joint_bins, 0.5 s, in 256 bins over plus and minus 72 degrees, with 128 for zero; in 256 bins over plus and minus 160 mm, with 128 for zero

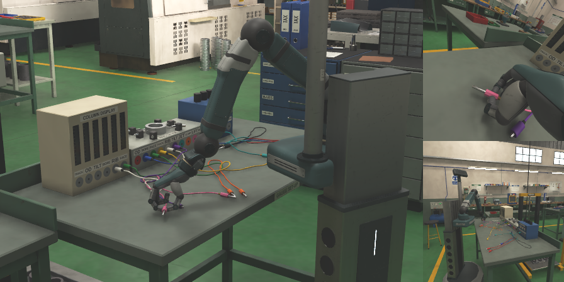R joints -75 41 119 -22 31, 173 536 9, -26 22 -94, 63 77 0, 0, tips 18 35 106, 19 55 108, 6 44 66. Torso joints 665. Base. Camera -1449 1367 767, 82 -50 -28, -52 -85 0

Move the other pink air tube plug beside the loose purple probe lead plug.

130 101 131 151 128 0 127 118 136 126 137 136 128 129 126 128 128 128 128
